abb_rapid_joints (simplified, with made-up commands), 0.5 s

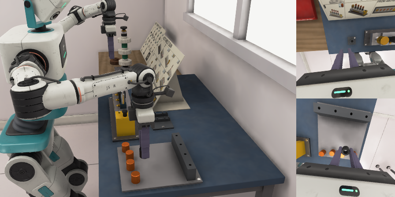R joints 119 79 -117 103 95 -90 23, 411 -448 75, 1 -1 -100, -1 -100 1, 31. L joints 113 66 -88 121 -70 105 -119, 353 284 180, 0 0 -100, 7 -100 0, 21. Torso joints 332. Base. Camera 294 -1216 627, 15 89 -43, 99 -17 -1
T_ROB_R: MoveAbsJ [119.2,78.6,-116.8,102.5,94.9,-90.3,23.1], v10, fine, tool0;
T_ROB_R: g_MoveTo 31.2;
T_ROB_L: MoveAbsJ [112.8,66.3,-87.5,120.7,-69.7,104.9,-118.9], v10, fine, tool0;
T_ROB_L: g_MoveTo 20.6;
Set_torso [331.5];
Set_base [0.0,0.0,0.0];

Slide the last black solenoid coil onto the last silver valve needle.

T_ROB_R: MoveAbsJ [125.1,67.2,-113.4,114.0,105.3,-93.1,45.0], v300, fine, tool0;
T_ROB_R: g_MoveTo 0.0;
T_ROB_L: MoveAbsJ [112.7,66.4,-87.6,120.9,-69.8,104.7,-118.9], v10, fine, tool0;
Set_torso [332.5];
